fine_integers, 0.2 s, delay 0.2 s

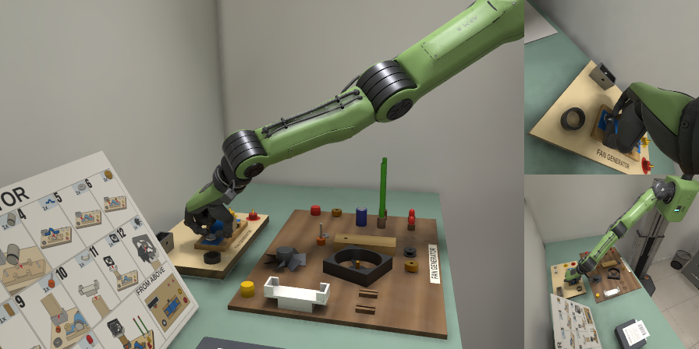R 375 -710 44, -30 -4 -95, 15 -99 0, 8, tips 17 30 107, 18 62 107, 6 44 68, -10 42 60. Base. Camera 1091 -115 428, -81 -53 -27, -54 84 -3
37478,-70977,4428,30745,2351,-4808,795,1718,3027,10704,1787,6235,10718,635,4409,6774,-986,4175,5966,0,0,0

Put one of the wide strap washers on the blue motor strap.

37444,-71003,4121,30748,2353,-4793,0,1673,3411,10540,1805,5920,10568,635,4389,6738,-988,4155,5936,0,0,1
